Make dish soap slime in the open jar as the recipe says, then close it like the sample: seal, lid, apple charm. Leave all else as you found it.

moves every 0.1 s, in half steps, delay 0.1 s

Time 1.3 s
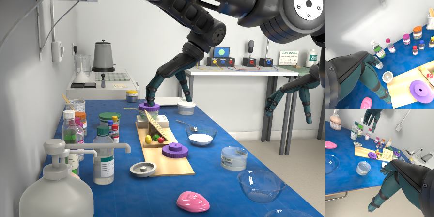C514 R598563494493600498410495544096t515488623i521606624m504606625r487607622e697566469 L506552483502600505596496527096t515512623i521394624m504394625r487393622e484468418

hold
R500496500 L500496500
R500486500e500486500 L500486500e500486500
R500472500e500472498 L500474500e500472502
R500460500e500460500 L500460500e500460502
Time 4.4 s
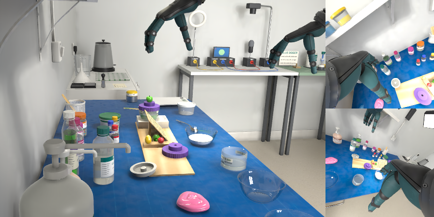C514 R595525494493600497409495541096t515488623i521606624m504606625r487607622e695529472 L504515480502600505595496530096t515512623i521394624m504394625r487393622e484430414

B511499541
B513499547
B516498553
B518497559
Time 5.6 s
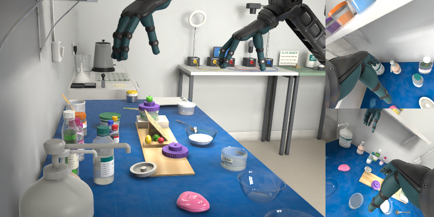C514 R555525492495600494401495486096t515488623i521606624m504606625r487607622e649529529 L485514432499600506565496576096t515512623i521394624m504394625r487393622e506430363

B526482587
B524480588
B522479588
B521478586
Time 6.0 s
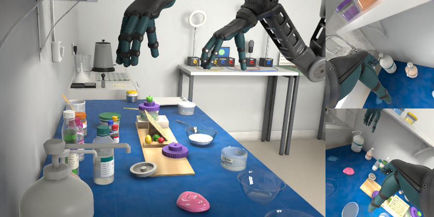C514 R543525487497600493408495461096t515488623i521606624m504606625r487607622e624529547 L491514411498600505543496590096t515512623i521394624m504394625r487393622e529430350

B519477584
B516477582
B514477580
B512478576
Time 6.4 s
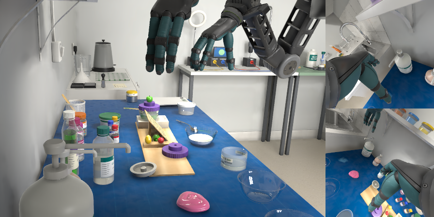C514 R537525480499600493420495440096t515488623i521606624m504606625r487607622e601529558 L504514394496600505520496598096t515512623i521394624m504394625r487393622e556430344

B511479572
B509480568
B506481564
B504483558
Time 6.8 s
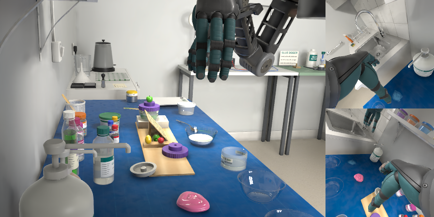C514 R534525474500600493432495426096t515488623i521606624m504606625r487607622e586529562 L518514383496600504502496600096t515512623i521394624m504394625r487393622e575430343

B504486552
B503488546
B502489539
B501491532
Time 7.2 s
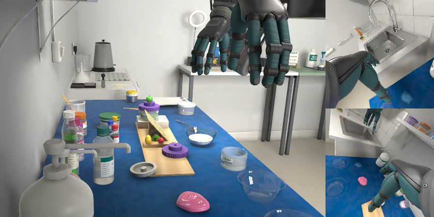C514 R535525468501600493445495417096t515488623i521606624m504606625r487607622e572529563 L533514376495600503486496599096t515512623i521394624m504394625r487393622e595430345

B500493526
B500495519
B501497511
hold
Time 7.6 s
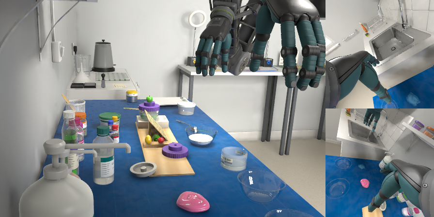C514 R536525465502600493452495412096t515488623i521606624m504606625r487607622e565529563 L543514373495600503478496597096t515512623i521394624m504394625r487393622e607430348

hold
hold
hold
hold
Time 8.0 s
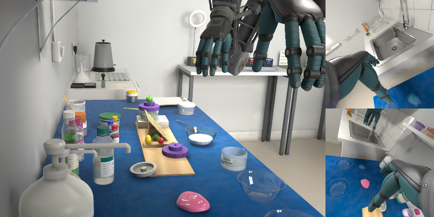C514 R536525465502600493452495412096t515488623i521606624m504606625r487607622e565529563 L543514373495600503477496597096t515512623i521394624m504394625r487393622e607430348

hold
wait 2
Ri501500500r500489501
Ri502500500m501500500r500458494
Ri502500500m502500500r502437467
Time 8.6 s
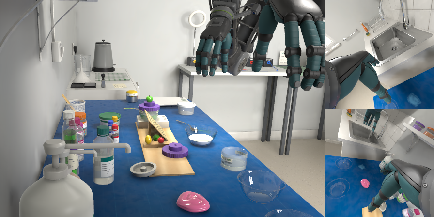C514 R536525465502600493452495412096t515488623i522605624m504606625r487599622e565529563 L543514373495600503477496597096t515512623i521394624m504394625r487393622e607430348

Rm502500500r503449447
Rr502478457
Rr501496479
Rr500499493
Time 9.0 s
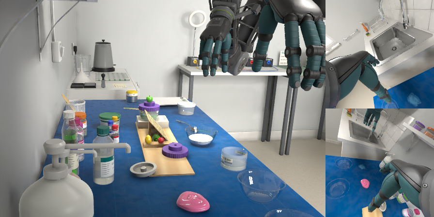C514 R536525465502600493452495412096t515488623i523606624m506606625r490540572e565529563 L543514373495600503477496597096t515512623i521394624m504394625r487393622e607430348

Rt500501500i501499500m500499500r500500495 Lt500499500i500501500m500501500r500501500
R491502502498504500500t500512501i500485501m500488500 L499504504504504499500t500489501i500512501m500512500r500512500
R478504507495508497500i500485501 L499510512513510497500t500488501i500513501r500512500
R460506513491514494500t500514501i500487500m500488500 L499520520526518494500t500486501i500513500m500512500r500512500
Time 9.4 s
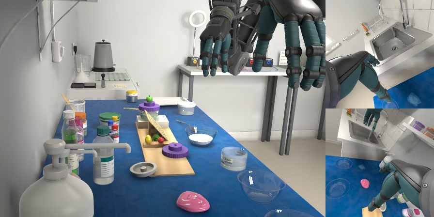C514 R535525465502600492451494413088t515495624i523596626m506599625r490540566e566529563 L543515373496600505479494598089t515506624i521402625m504401625r487400622e608432347

R445508516489520493500t500512500i500489500m500488500 L499528529535526490500t500497500i500501500m500501500r500506500
R430510519487524493500t500512500i500495500m500488500 L498534534543534490500t500485501i500508501m500504500r500507500e525518498
R418512524483528492500t500506500i500495500m500495500 L497538540550538489500t500496500i500503500m500505500e519512498
R409516528480534489500t500504500i500497500m500495500 L496540544551540491500m500505500r500503500e511516498
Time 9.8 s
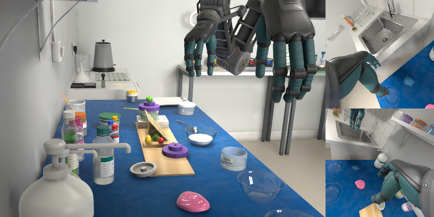C514 R522527468506598483438490422060t515510624i523584625m506585625r490540566e568529567 L543521381506595531498469595068t515493625i521412626m504408625r488411622e613436346

R405516529480536489500t500511499i500493500m500495499r500500499 L497544547553542494500t500497500i500501500m500502500
R403516529480536489500t500501500i500499500m500499500r501500500 L497546549553542500500t501479498i500511500m500506500
R403516529480534489500t501513499i500493500m500493499r500500498 L496548551552542506500t500502500i500500499m500501500
R405516529480534489500t500496500i500502500m500501500r500500501 L497550555553540512500i500497500
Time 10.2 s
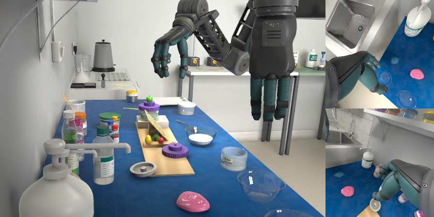C514 R503530474508594467420486442050t515516624i523580625m506581625r490540566e570529567 L543530392523576561522435573050t516481624i521419626m504414625r488412622e615444345

R403516529480536489500t500496500r500500501 L499552555551540520500m500498500
R403516527480536489500r500500501 L499552557549536528500i500498500
R405516527480536489500 L500552560548534534500
R405516529479536491500e481496485 L500554564546530540500
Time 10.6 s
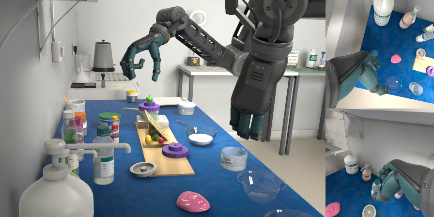C514 R482533479506587451407487466053t515513624i523581625m506581625r490540566e568530562 L543540405532555577549421536066t515494625i521413625m504413625r488412622e615454344

R405518529480536489500e471492491 L501558566541524546500
R405516529482536490500e467490490 L504560573535518553500
R407516528482536490500e463486493 L505560575531512561500
R412516525481534492500e465486490 L505560577522504563500
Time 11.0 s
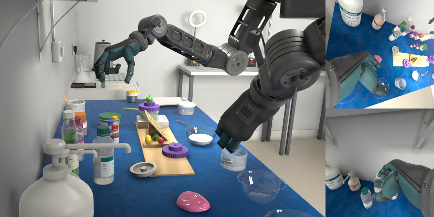C514 R462536484498579439401492493054t515513624i523581625m506582625r490540566e561528560 L543551420529542586578437504066t515494625i521413625m504413625r488412622e618469346

R419518522483530492500e465484492 L506564579514496565500e560618543
R434522509487524493500e467486490 L509562578506490563500e587634569
R454528495491518496500e474488488 L512560573499486557500
R471530483495512497500e479490491 L508548561495484546500
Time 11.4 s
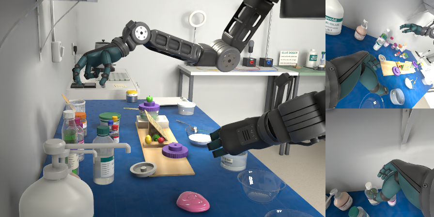C514 R446540487490572431401499513054t515513624i523581625m506582625r490540566e554525558 L544564437507542591597477503066t515494625i521413625m504413625r488412622e634495360

R485528476e485492494 L506538546494486536500
R492520482 L501524529497490524500
R498510489 L501510513
L501502502500500502500
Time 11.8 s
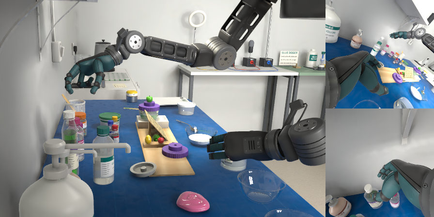C514 R443545483489571430401500516054t515513624i523581625m506582625r490540566e552523557 L544571446489543589599500512066t515494625i521413625m504413625r488412622e646508376

L499498498
R500500500
R497506495e496496501
R490516481e484490500
